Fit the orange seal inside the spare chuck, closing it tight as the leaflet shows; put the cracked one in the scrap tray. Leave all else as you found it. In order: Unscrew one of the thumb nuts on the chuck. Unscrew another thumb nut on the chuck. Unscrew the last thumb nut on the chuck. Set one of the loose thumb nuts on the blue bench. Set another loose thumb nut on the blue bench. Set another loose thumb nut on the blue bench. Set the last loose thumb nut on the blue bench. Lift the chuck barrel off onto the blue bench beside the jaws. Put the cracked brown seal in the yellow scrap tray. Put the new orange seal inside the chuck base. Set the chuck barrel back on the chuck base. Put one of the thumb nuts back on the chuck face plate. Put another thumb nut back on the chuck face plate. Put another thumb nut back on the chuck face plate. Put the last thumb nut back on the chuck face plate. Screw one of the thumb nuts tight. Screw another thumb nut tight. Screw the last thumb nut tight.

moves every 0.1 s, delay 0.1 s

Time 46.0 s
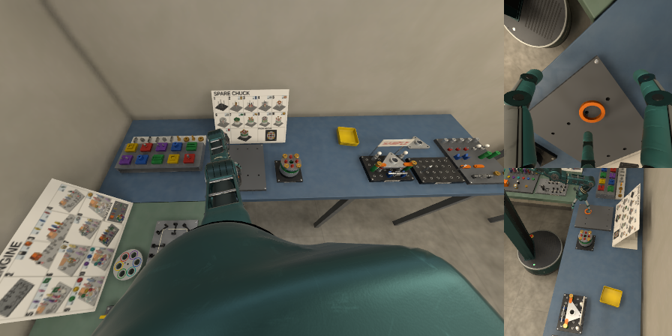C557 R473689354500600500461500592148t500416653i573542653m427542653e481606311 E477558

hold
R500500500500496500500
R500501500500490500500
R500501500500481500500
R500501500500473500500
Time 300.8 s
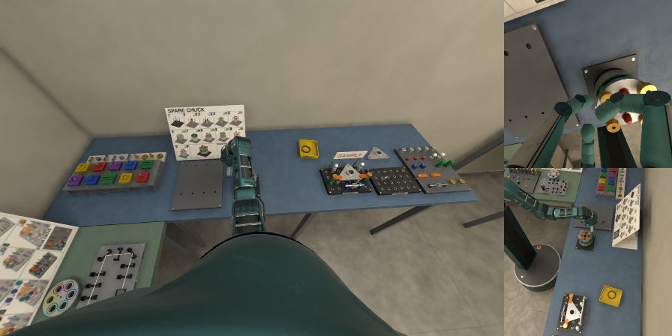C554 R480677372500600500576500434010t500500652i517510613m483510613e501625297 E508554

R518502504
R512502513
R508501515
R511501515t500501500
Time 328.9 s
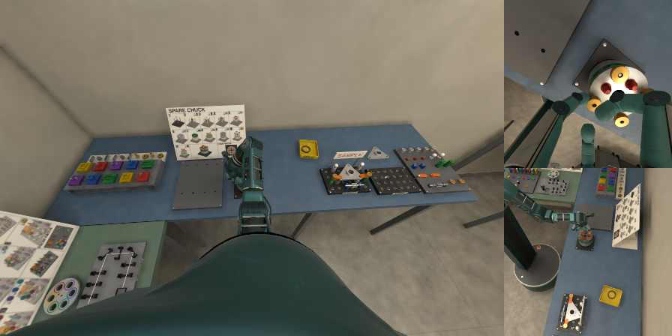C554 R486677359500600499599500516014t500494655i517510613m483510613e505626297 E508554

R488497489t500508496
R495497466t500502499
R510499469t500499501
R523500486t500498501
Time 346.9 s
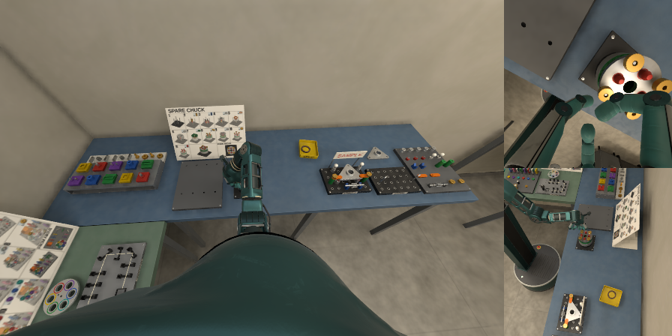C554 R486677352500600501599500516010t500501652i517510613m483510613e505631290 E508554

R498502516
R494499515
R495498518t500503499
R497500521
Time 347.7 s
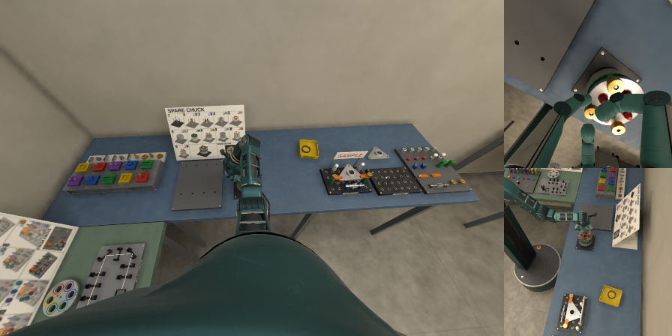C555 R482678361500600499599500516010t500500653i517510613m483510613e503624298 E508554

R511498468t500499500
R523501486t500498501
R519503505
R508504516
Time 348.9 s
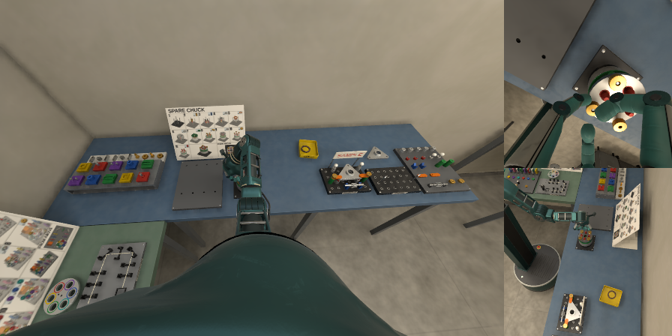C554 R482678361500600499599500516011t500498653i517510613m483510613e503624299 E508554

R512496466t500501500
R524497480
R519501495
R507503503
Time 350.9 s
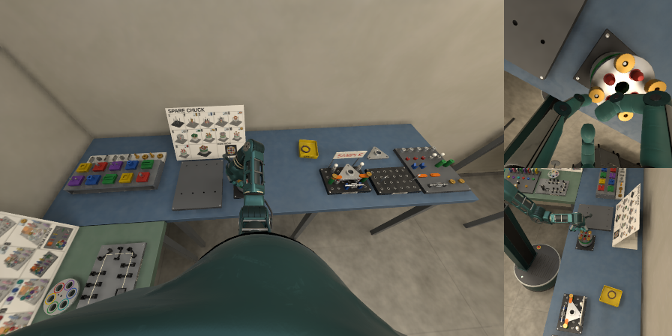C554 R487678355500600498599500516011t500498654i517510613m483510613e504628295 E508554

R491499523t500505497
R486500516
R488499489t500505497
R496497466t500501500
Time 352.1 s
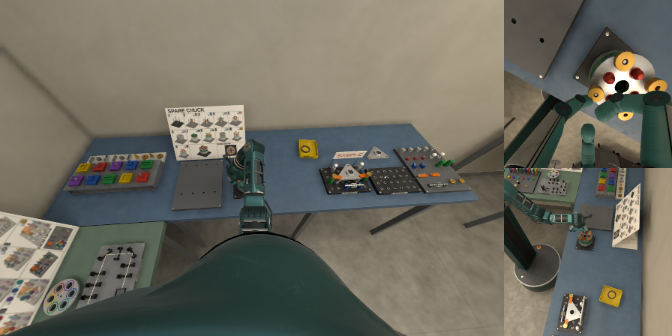C554 R487678355500600498599500516010t500499653i517510613m483510613e504628295 E508554

R489500526
R485500518
R487498491t500505497
R496496466t500501499
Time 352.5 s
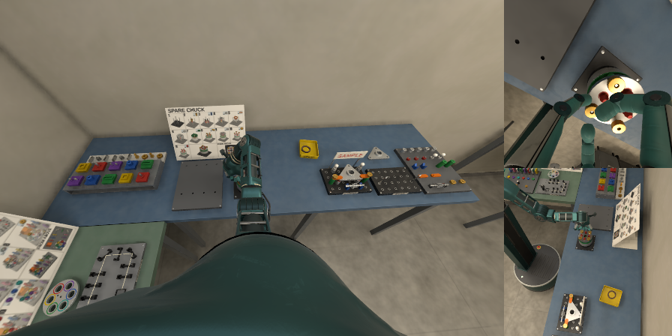C555 R483678360500600499599500516010t500499653i517510613m483510613e503624297 E508554

R511497466
R523500484
R519503506
R507504518
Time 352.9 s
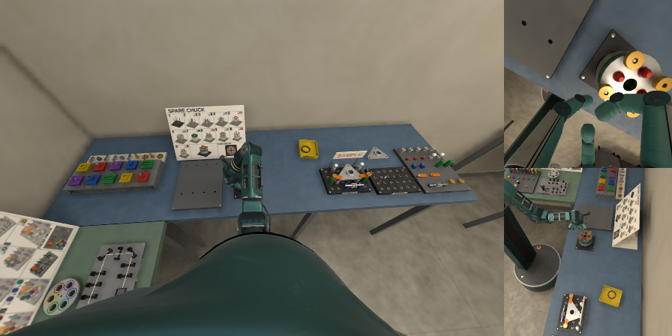C554 R486677352500600501599500516010t500500652i517510613m483510613e505631291 E508554

R498502517
R494500514
R495499517t500501500
R496499521t500503499
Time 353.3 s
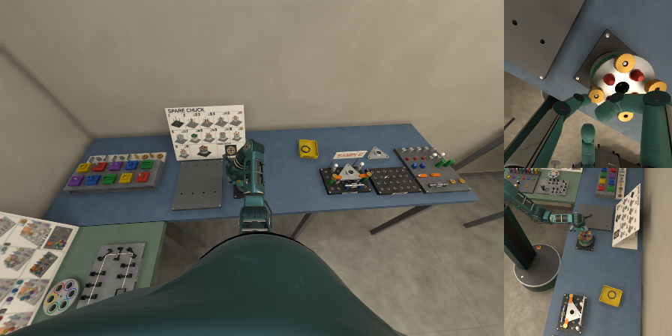C554 R487678355500600498599500516011t500498653i517510613m483510613e504628295 E508554

R491500523
R486500516t500508497
R487498490t500505497
R495496466t500501499
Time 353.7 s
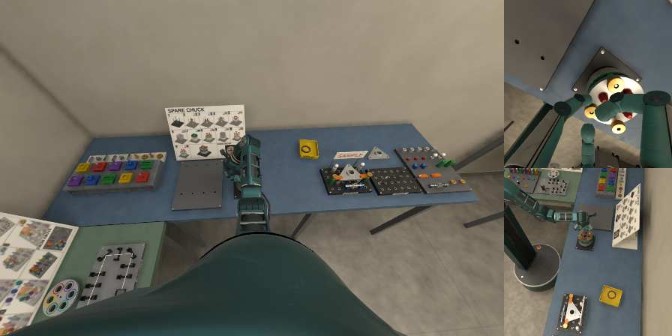C555 R482678360500600499599500516010t500500653i517510613m483510613e503624297 E508554

R511498467t500499500
R523500483
R519502497
R508502502
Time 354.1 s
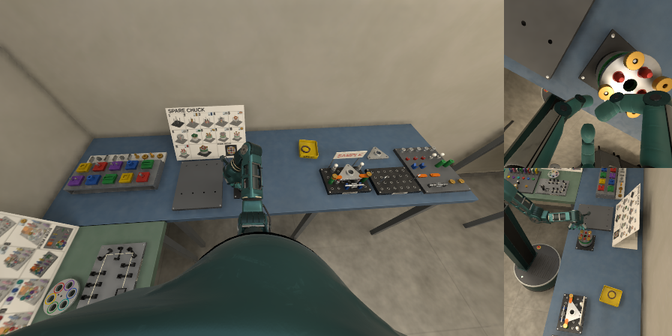C554 R486677352500600501599500516010t500501652i517510613m483510613e505631290 E508554

hold
hold
hold
hold
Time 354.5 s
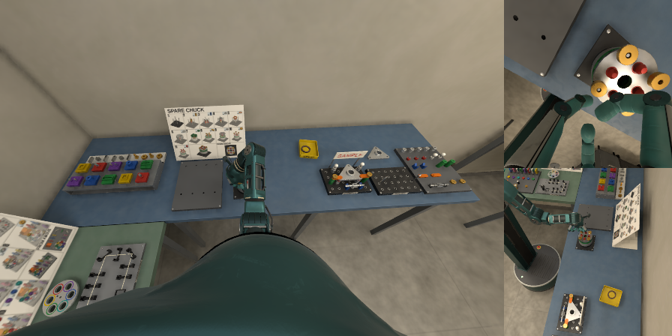C554 R488677351500600500599500516010t500500652i517510613m483510613e505631288 E508554

R501501501
R501501503
R500501502
hold
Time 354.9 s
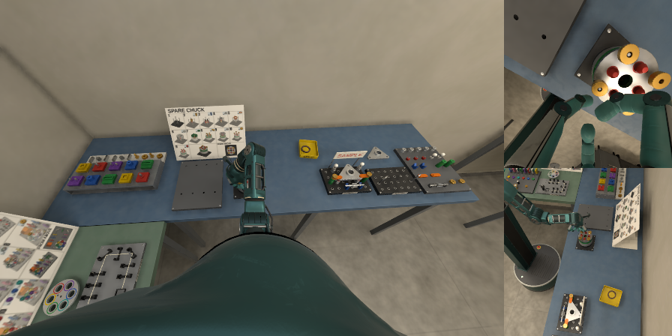C554 R488677351500600500599500516010t500500652i517510613m483510613e505631289 E508554

hold
hold
R500500508
R499501516
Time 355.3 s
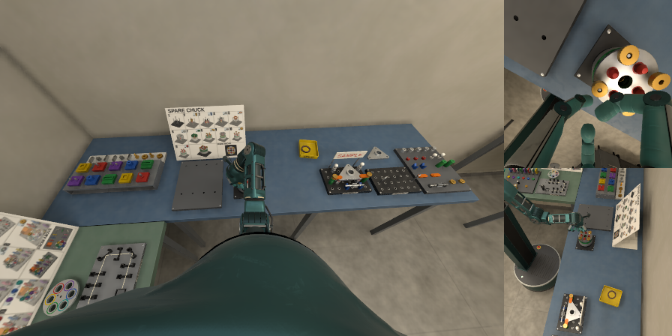C554 R488677351500600500599500516010t500500652i517510613m483510613e505631289 E508554

R497501516
R495500515
R496499518
R496499522t500503499
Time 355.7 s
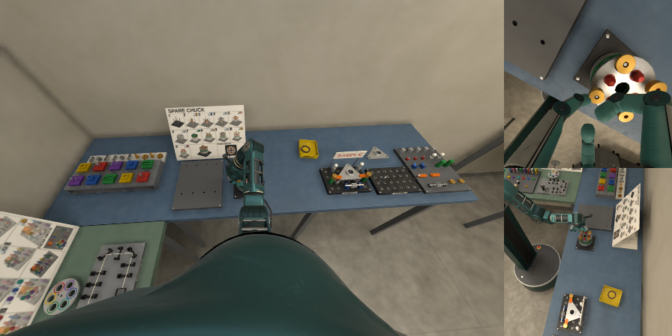C554 R487678356500600498599500516011t500498653i517510613m483510613e504628295 E508554

R491500522
R486500514t500508496
R488498489t500507496
R496497466t500502499
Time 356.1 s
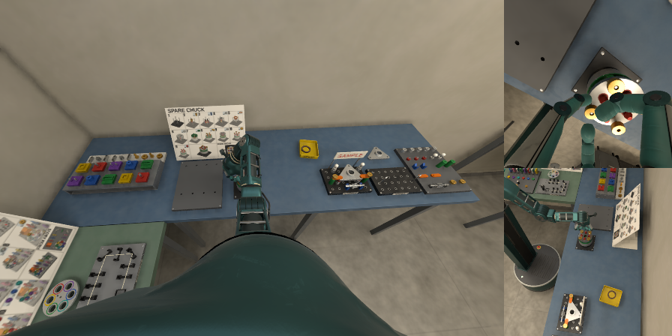C555 R482678361500600499599500516010t500500653i517510613m483510613e503624298 E508554

R511498468t500499501
R523500484
R519501497
R508502502t500499500
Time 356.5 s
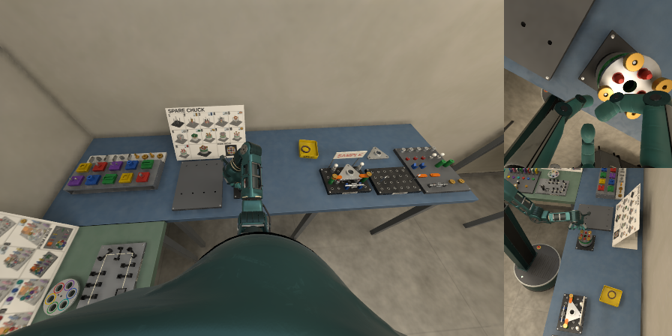C554 R486677352500600501599500516010t500501652i517510613m483510613e505631290 E508554

hold
hold
hold
hold
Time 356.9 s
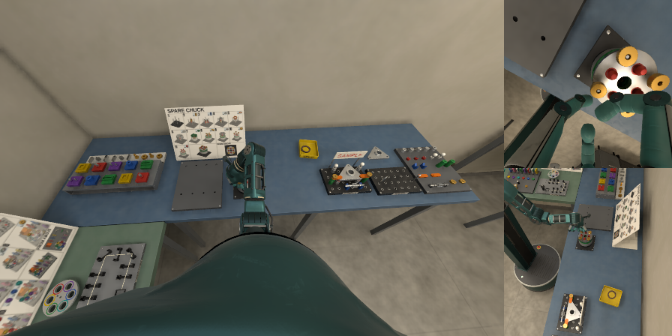C554 R488677351500600500599500516010t500500652i517510613m483510613e505631289 E508554

R501492500
R501484503501500500500
R503481511506496498500
R507484518511490495500
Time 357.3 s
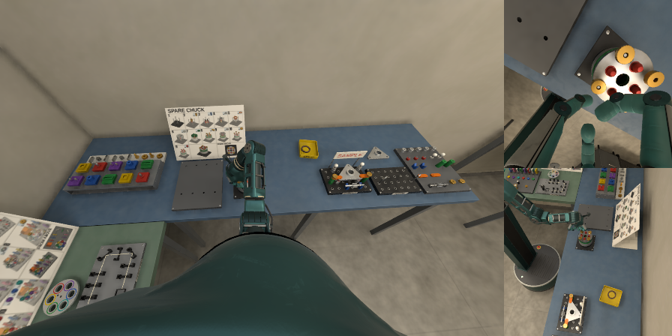C554 R488674352500600501599500516010t500500652i517510613m483510613e505631290 E508554

R511491526516482491500
R513498531519476488500
R513500531519473487500
R511499529518472486500
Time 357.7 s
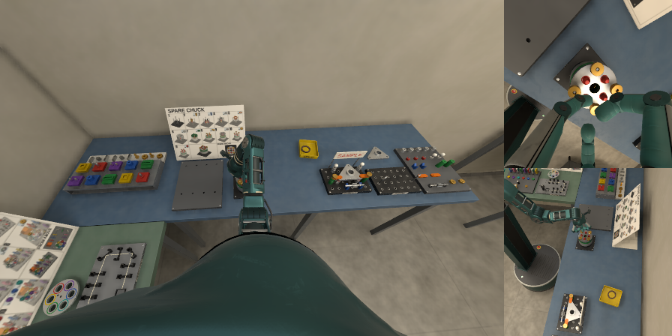C554 R492670363509597524591483538010t500500652i517510613m483510613e504629292 E508554

R508497527516470486500
R506496524514469485500
R504495521512469485500
R501496518510468485500
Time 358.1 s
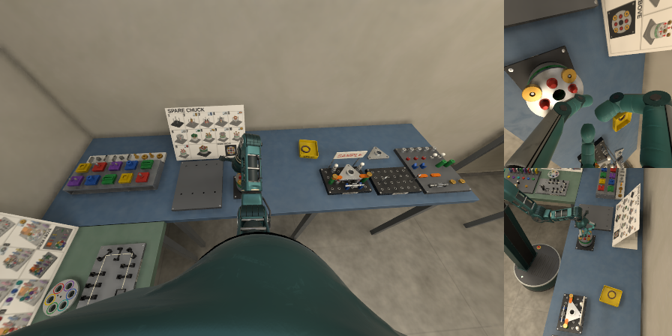C554 R496668375511586551561454564010t500500652i517510613m483510613e503628294 E508554

R499496515507467485500
R498497512505467485500
R498498508503467485500
R498500504501467484500
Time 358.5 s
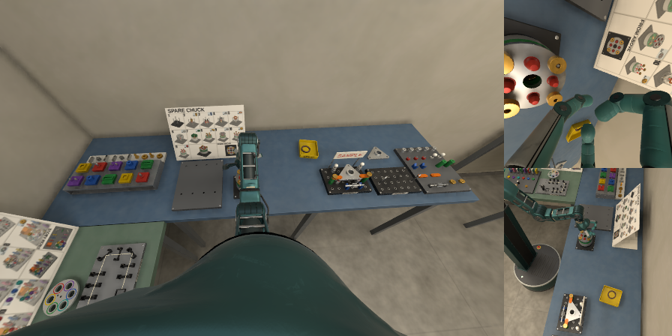C554 R496667383500577563514437577010t500500652i517510613m483510613e502626295 E508554

R498501500499467484500
R498502497497468485500
R500503494495468485500
R502504491493468484500
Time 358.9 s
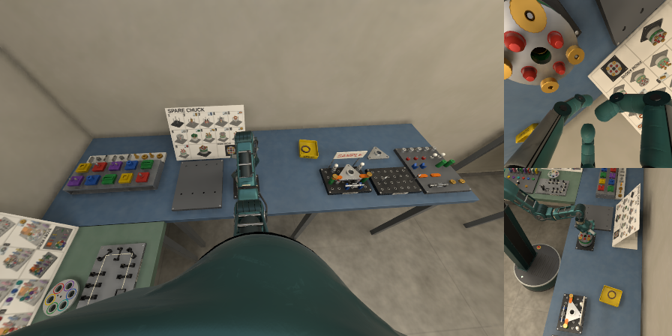C554 R495667383487579560462441571010t500500652i517510613m483510613e501625297 E508554

R504504488491468484500
R506504486489469484500
R509503483486470485500
R511501481485471485500
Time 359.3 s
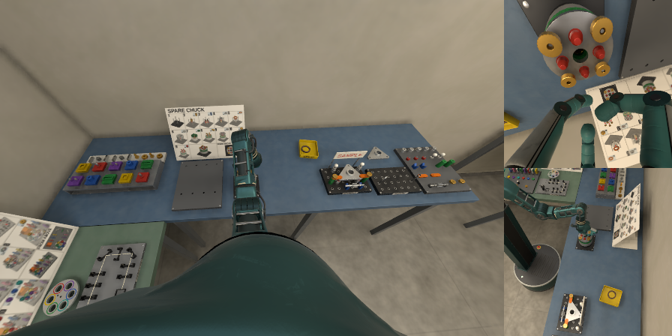C554 R497669378483589541421462548010t500500652i517510613m483510613e499624298 E508554

R514499480483471485500
R516500479482473485500
R515505482484479487500
R512512487488485491500
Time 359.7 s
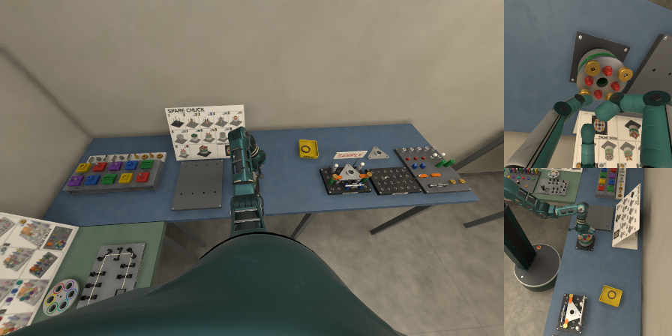C554 R503670368492599512402490516010t500500652i517510613m483510613e498623300 E508554

R506517493494492495500
R502518497498497498500
R500511499
hold
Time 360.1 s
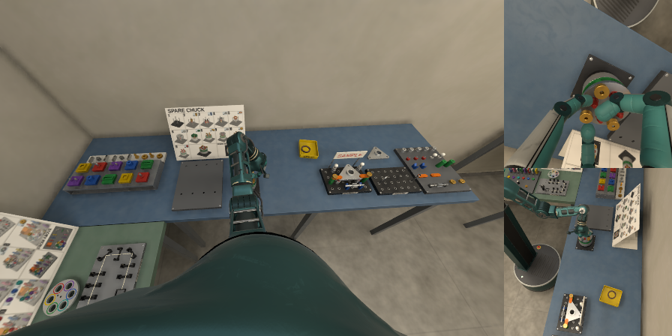C554 R507676364500600500400500502010t500500652i517510613m483510613e498623299 E508554

R500500500
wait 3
R500500501
R500501501
hold
